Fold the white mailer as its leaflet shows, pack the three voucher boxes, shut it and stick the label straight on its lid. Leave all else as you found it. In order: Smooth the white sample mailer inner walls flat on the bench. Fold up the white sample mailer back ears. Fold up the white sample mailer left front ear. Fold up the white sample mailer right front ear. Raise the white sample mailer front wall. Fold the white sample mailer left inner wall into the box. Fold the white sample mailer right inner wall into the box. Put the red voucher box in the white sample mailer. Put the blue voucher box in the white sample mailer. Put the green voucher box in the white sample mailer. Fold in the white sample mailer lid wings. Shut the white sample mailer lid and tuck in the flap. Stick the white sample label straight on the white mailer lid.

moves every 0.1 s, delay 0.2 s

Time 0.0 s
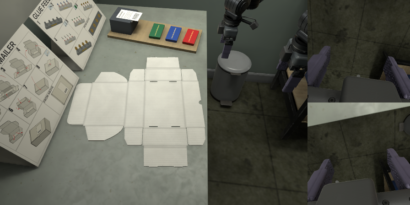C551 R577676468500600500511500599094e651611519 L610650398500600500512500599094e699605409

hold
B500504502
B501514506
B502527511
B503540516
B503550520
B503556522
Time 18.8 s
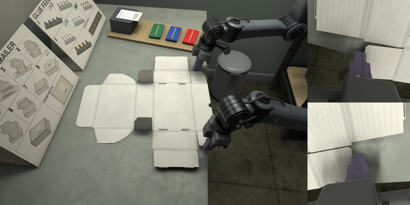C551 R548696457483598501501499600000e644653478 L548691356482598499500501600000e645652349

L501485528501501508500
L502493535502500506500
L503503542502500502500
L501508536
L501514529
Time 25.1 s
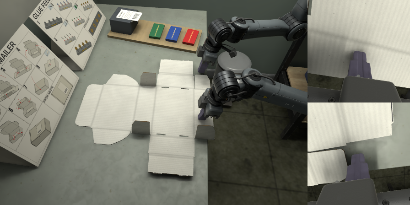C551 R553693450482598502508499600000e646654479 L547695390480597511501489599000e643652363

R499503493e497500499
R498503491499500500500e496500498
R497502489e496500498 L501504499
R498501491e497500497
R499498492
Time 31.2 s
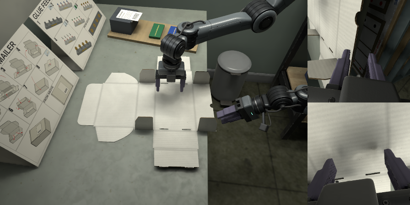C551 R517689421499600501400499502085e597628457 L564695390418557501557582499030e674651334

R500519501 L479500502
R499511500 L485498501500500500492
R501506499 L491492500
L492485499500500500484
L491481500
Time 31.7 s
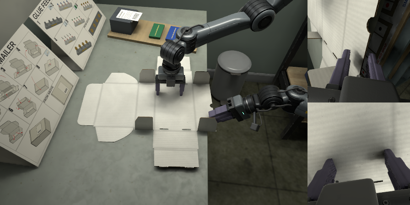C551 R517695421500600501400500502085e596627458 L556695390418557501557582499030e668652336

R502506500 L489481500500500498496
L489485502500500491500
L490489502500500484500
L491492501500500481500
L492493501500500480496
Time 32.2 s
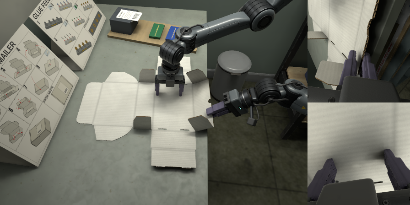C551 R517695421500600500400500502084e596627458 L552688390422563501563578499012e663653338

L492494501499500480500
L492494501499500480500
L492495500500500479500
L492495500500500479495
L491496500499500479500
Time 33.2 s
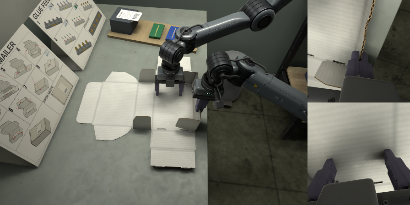C551 R517695421500600500400500502085e596627458 L542682391489599500599511496003e627647356

hold
L502502499500498498500
hold
L502502499500498499500
R503503501
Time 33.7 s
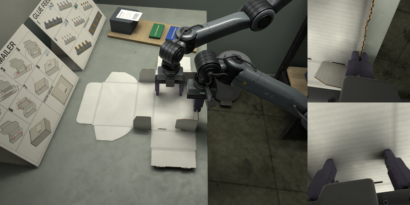C551 R517695421500600500400500502085e596627458 L541682391499600500600501496003e622644359

R501485501
R498464501
R492451501500500502500
R488454505500500503500 L501502499
R477470516500500510500
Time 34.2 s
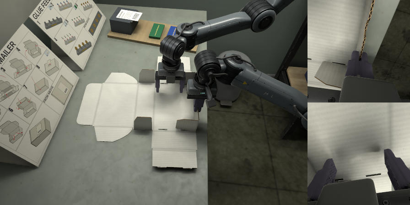C551 R517688421500600500400500502085e597627457 L541682391499600500600501497003e622644359

R465486526501500517500
R461497533501500520500
R461502532501500520500
R472514522501500515500
R485522511500500508500
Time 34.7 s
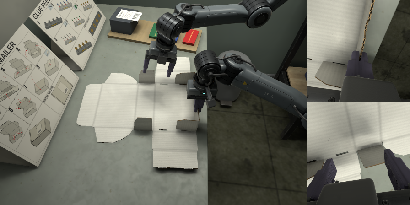C551 R501673431476597501403476502085e595627466 L541682390499600500600501498003e622644358

R495517505
R499506501500500501500
R500501500
hold
hold
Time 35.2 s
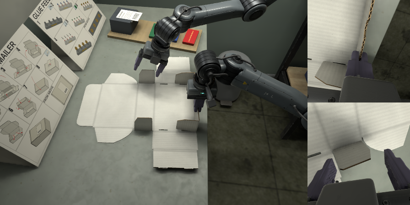C551 R493680437462593501407462502085e594627474 L541682390499600500600501498003e622644358

hold
hold
R501501499
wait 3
R501514499
R502526498
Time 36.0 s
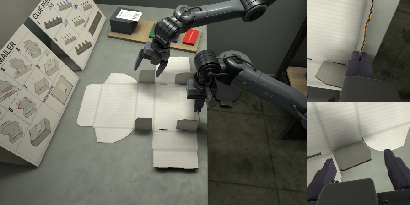C551 R493680437462593501407462502085e594627474 L541682391499600500600501498003e621644358

R508523497
R514511497500500499500
R519499498499500495500
R524490498499500490500
R527486498500500488500
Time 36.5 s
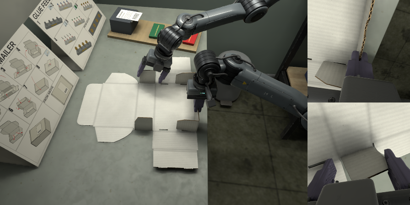C551 R496688436463593501407463502086e596629475 L541682390500600499600500497003e621644358

R528486499500499487500
R530488499500499485500
R532490498500500484487
R534497498500500485500
R534503498500500486478
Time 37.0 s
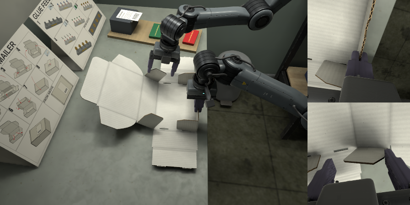C551 R509679436484599500401484502086e599632467 L542682390501600500600499495003e621644359

R529511499500499489500
R522518500
R514517502
hold
hold
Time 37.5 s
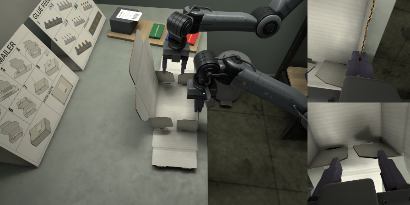C551 R521678435496600500400496502063e605635458 L541682391501600500600499495003e621644359

hold
L501500500500500500500
hold
hold
hold
L500500499500499500526
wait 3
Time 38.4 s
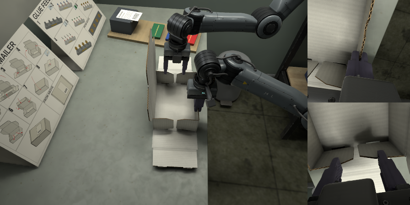C551 R522678435498600500400498501063e605635458 L541682391500600500600500496003e622644359

hold
hold
R502509501500501498500
hold
L499494499500499505500
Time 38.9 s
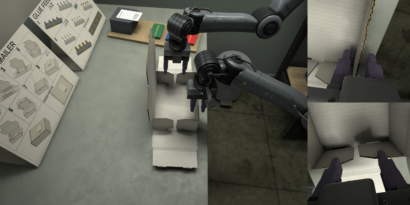C551 R522678435498600500400498501063e605635458 L541682391500600500600500497029e622644359

L494478497502496517500
L488470489505488524500
L482479472510473518497
L475490458515461510500
L473496453517457507500
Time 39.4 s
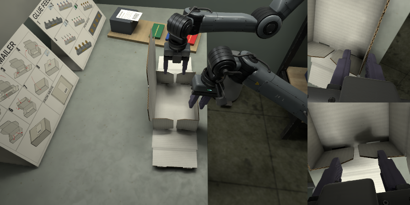C551 R522678435498600500400498502063e605635458 L537673387474597503596525512029e626647353

L473498453518456506500
L473498452518456506500
L472499450517456505500e484490528
L473503448516457503500e475484526
L478510450513463499503e472482516
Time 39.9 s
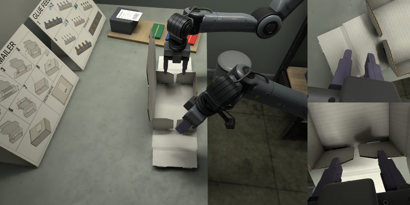C551 R522678435498600500400498502063e605635458 L523671360457590506550518585026e628647361

L486521456507477493500
L492530463502489489500
L496534466500495486500
L498529474499499487500
L499515486499500493500
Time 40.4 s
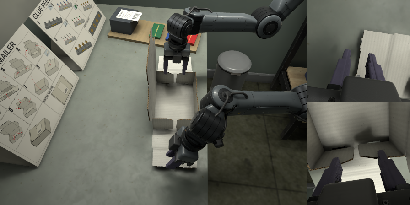C551 R522678435498600500400498502063e605635458 L514681335465594500505502600029e614639364

hold
hold
hold
hold
Le505505494
Le510509490
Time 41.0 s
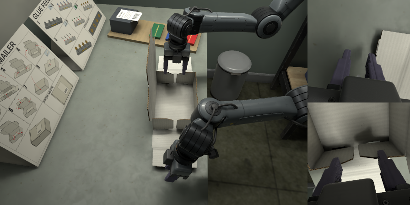C551 R522678435498600500400498502063e605635458 L514687330474597499504502600029e608635359

Le511509490
Le510507491
Le509507492
Le508506492
hold
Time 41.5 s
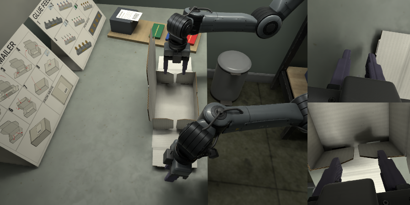C551 R522678435498600500400498502063e605635458 L514687330474597499504502600029e613639353

hold
hold
L500509501e502502500
L500517501
L501519501
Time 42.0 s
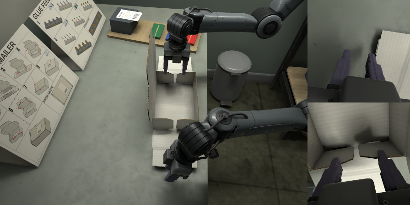C551 R522678435498600500400498502063e605635458 L514687330474597499504502600029e614640352

L501517502
L501511506
L501502510
L501490511501500500500
L502482512502501499500
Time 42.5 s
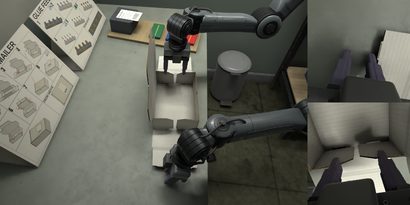C551 R522678435498600500400498502063e605635458 L514695331474597499504502600028e615641354

L503479513
L502479514501500500507
L502477516
L503475519500501499516
L503476521
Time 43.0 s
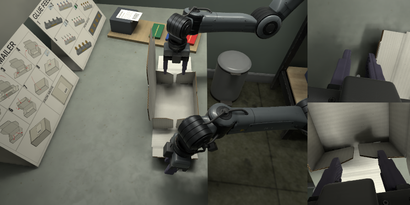C551 R522678435498600500400498502063e605635458 L514685336474596501504500600028e616641354

L503478523501500500511
L503479526501500500500
L503481529500500500512
R503509501 L503484532
L503489535501500501507
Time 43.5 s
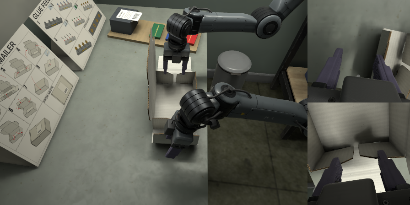C551 R522678435498600500400498502063e605635458 L514672348474597501504500600055e615641353

L503496537501501502500
L503504537501500503500
L504514534503500504500
L504520528504500505500
L503514516503500503500
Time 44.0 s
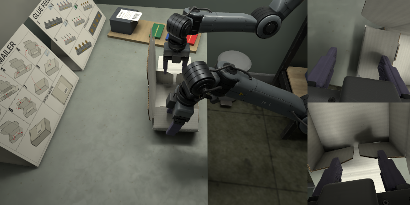C551 R522678435498600500400498502063e605635458 L515667367471596501504500600074e615641356

L502506504501500501500e507503502
Le506503496
hold
L501501500
Le502502496
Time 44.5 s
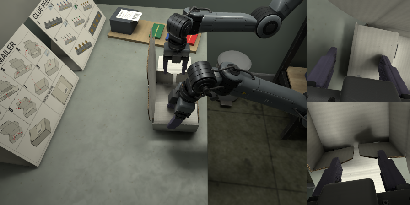C551 R522678435498600500400498502063e605635458 L516673375466594505504496600074e621643361

hold
hold
L501501500
L501507502505500501477e504501504
L501517505514500503500e512503519
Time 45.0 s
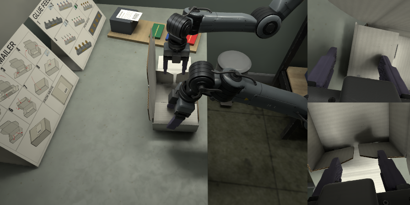C551 R522678435498600500400498502063e605635458 L516673375466594505504496600074e621644360

L502520505516500504500
L503512504
L502504501502500500500
L501502498
hold
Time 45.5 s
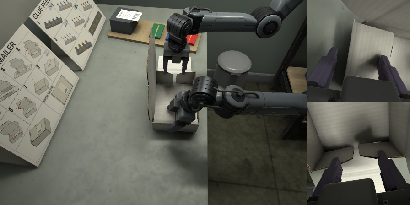C551 R522678435498600500400498502063e605635458 L516678377462590521505479598065e625645367

hold
hold
L502504504497499501500
L502505510496499501500
L502510512496499502500
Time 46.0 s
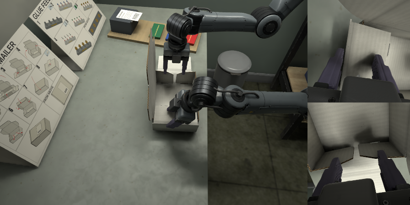C551 R522678435498600500400498502063e605635458 L516678377462590522505478598051e625645368

L502515511496499503500
L502521504494499504500
L503529499491499504500
L505539496487499504500
L507549491482499505469
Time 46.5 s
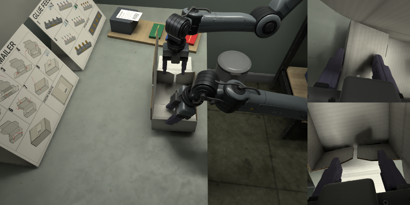C551 R521679435499600500400499502063e605635458 L514679381454588515505486599051e628647362

R504502501 L504502501501500498500
hold
hold
R502503499 L499501499497499500509
hold
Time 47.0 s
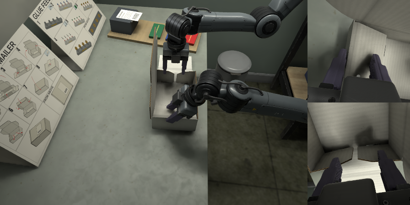C551 R522678435500600500400500503064e604635458 L515679382452587514506487599036e630648360

hold
L501501500499500500500
hold
hold
hold
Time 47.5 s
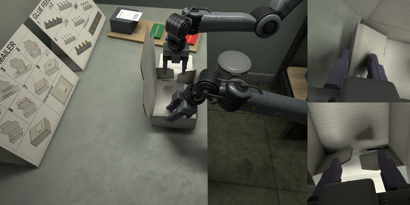C551 R522679435500600500400500502064e604634458 L515679381452587512505489599049e629648358

R501496500
R502490501
R503492505500502501500
R505497509500503500500
R506500511500503500500
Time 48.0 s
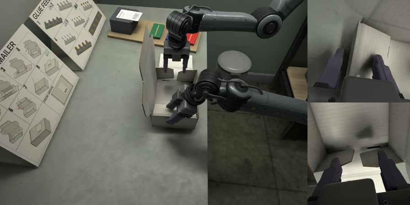C551 R522676435500600500400500503064e605634457 L515679381451587512505489599052e629648358

R505500510500503500500
R504500506
R502501502 Le498498492
L500501501
R500506500 L500499503503501498500
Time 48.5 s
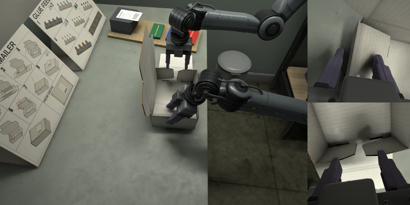C551 R525675440500600500400500508064e608637457 L515679382451587512505489599051e629648358

R500511500 L500497507508502496500
R500513501 L501496509509502494500
R500513501 L501496508508502495500
R502514500 L501498504505501497500
R504514500 L501500502
